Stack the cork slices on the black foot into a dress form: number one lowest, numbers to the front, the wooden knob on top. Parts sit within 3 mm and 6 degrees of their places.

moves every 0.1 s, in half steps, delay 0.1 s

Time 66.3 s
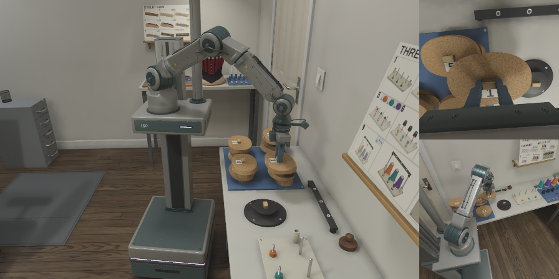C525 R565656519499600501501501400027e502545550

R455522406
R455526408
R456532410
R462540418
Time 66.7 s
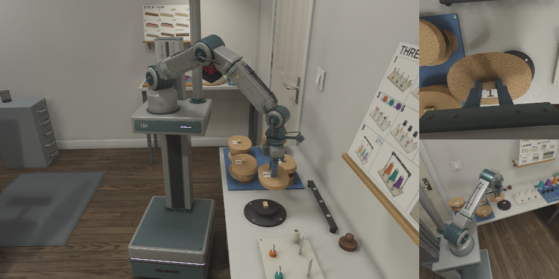C525 R555661499499600501502501400027e497554540

R466548432
R476546454
R489536476
R496520491497502499500
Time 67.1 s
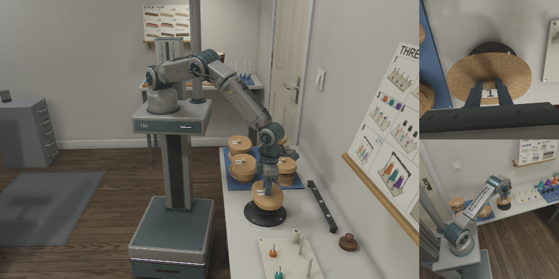C525 R549671486499600501501501400027e495564534

R499508498
R500500500500500500500
hold
hold
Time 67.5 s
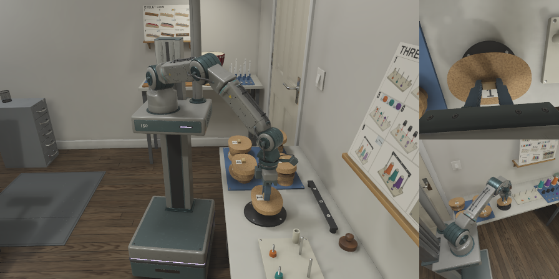C525 R549673485500600500501500400027e495565534

R501502502
R501506502
R502508499
R502508499
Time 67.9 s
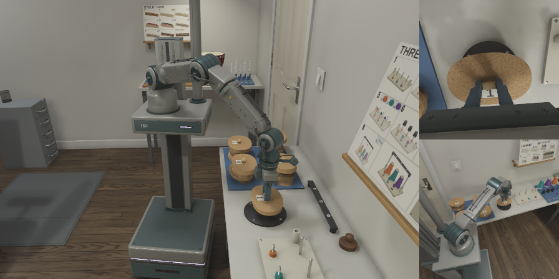C525 R549674486499600500501500400027e495566534

R500510500
R498510501
R498510501
R500510500
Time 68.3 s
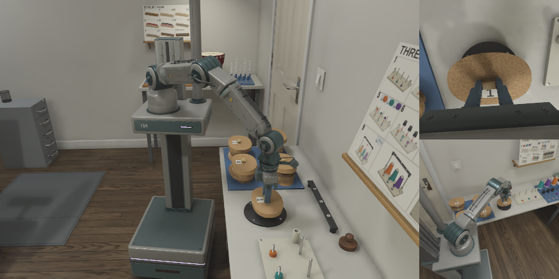C525 R549676486499600500501500400027e496568534

R500510500
R500508500
R500506500
hold
